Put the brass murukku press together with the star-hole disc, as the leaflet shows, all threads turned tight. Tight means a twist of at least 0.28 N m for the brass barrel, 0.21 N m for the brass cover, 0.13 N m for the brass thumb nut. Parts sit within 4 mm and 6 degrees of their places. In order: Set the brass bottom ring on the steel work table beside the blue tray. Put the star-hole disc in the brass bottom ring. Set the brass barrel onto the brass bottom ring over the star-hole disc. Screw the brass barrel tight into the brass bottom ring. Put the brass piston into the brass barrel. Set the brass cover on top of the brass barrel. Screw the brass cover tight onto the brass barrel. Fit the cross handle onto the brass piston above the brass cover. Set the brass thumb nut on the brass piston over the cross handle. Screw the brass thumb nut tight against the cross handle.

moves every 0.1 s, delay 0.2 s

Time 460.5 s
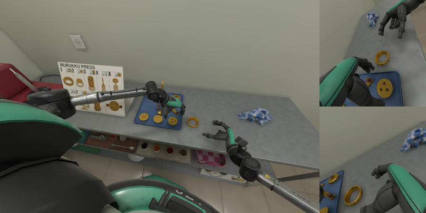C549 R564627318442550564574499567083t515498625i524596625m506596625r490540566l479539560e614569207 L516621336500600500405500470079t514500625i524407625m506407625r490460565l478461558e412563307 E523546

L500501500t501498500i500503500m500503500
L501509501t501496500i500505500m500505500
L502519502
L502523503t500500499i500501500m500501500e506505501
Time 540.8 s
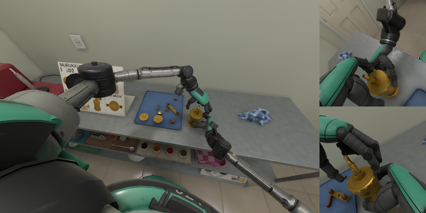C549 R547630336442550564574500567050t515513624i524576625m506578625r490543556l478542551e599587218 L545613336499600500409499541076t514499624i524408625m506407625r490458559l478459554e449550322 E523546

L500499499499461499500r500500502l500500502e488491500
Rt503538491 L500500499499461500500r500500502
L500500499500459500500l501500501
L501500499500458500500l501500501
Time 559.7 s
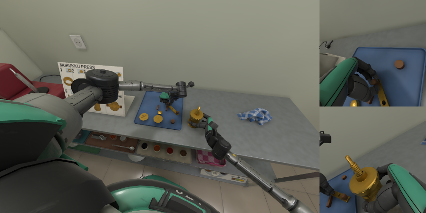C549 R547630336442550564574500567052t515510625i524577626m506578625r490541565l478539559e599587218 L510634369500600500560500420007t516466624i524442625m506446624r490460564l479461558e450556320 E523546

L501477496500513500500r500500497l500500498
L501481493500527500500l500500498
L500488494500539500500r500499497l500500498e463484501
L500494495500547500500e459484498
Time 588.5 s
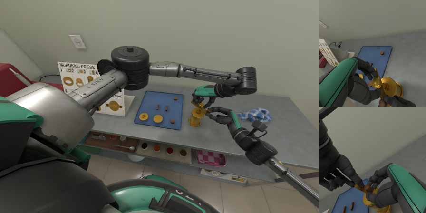C549 R557604326425531558561500579011t515533625i524558625m507559625r490543555l478542551e609576202 L548598336500600500560500420030t515475625i523431626m506431625r490460566l478461560e479538317 E523546

Lt500496500i500504500m500502500
Lt500494500i500506500m500505500
Lt500494500i500506500
Lt500499500i500506500m500505500
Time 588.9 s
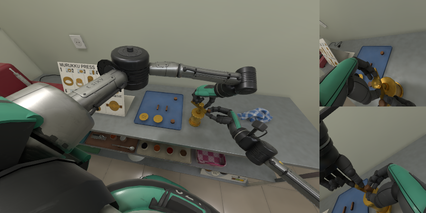C549 R557604326425531558561500579011t516533625i524558625m506559625r490543555l478542551e609576202 L548598336500600500560500420029t515475625i523431626m506431625r490460566l478461560e479538317 E523546

Li500501499m500505500
Lt500493498i500504498m500502499l500500499
Lt501483495i499507498m500504498r500500498l501500498
Lt502476492i498511497m499507496r500500497l501500497
Lt502481495i498509498m499506498r500500497
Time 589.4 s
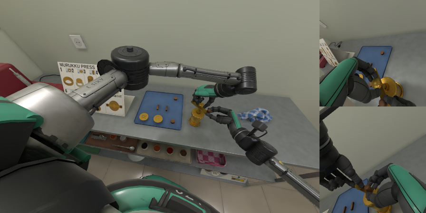C549 R557604326425531558561500579011t516533625i524558625m506559625r490543555l478542551e609576202 L548598336500600500560500420022t515473625i524436625m507437626r490460566l478461560e479538317 E523546

L499500500t502483495m500506497r500500497l501500497
L499501500500502500500i499510497r500500497
L499502501500513500500r500500497l500500498
L500502501500527500500t503483495r500500497l500500498
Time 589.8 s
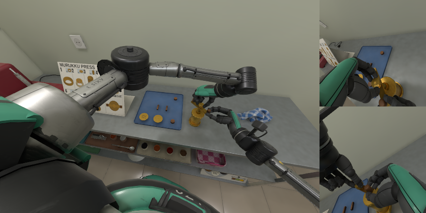C549 R557604326425531558561500579011t516533625i524558625m506559625r490543555l478542551e609576202 L548598336500600500560500420019t514470624i524436626m506436625r490460563l479461557e479538317 E523546

L500502501500542500500t503481494i498511497m499507498l500500498e467489512
L500502501500552500500t503478493i498512496m499508497r500499497l500499498
L499502501500557499500t504476492i497513496l500499498e451488512
L499502501500557499500m500508497
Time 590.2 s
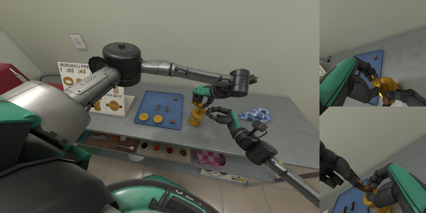C549 R557604326425531558561500579011t516533625i524558625m506559625r490543555l478542551e609576202 L548599336500600500529500404019t514470624i524436626m506437624r490460559l479460554e471536321 E523546

L500502501500557500500r500499499l500499499e452494505
L500502501501557500500l500499499
L500502500501552499500e469493500
L500502500500546499500t503476492r499499499
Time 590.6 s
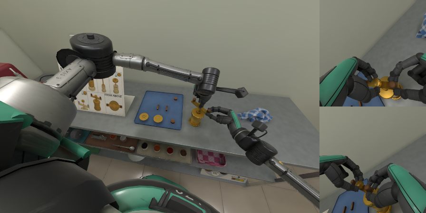C549 R557604326425531559561500579011t516533625i524558625m506559625r490543555l478542551e609576202 L548599336499600499450499413018t515470624i523436626m506438624r490459557l478459552e452532324 E523546

L500502501499542499500e489495499
L500502501500540499500
L500502501500539499500
L500502501500540500500
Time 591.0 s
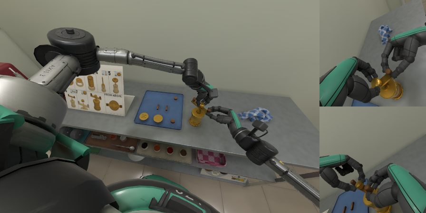C549 R557603326425531558561500579011t516533625i524558625m506559625r490543555l478542551e610576202 L548599336499600500407499464018t515470624i523436626m506438624r490458556l478458551e443529324 E523546

L501502500500543500500e513536499
L500502500500547499500
L499503500499551499500
L500503499499554500500t501477492i498515495r500499500
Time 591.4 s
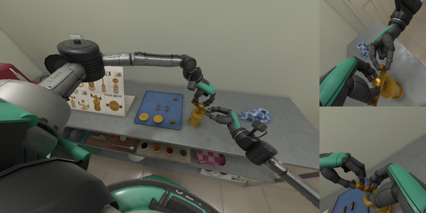C549 R557604326425531558561500579011t516533625i524558625m506559625r490543555l478542551e609576202 L548599336499600501402499521018t516470624i523436626m506438624r490458556l478458551e445538324 E523546

Rt500516495m500493498 L501503498500551500500
L500503498500544500500e549498489
L499503499500527500500
L500502499500511500500
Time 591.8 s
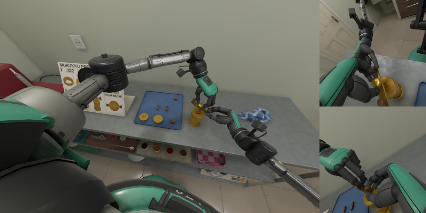C549 R557604326425531558561500579011t516533624i524558625m506559625r490543555l478542551e609576202 L548599337500600501441500581018t515470624i524436626m506437625r490457556l478458551e463545322 E523546

hold
hold
L500501500t501487497i499508498m500504499
L500500500t500499500i500501500m500501500
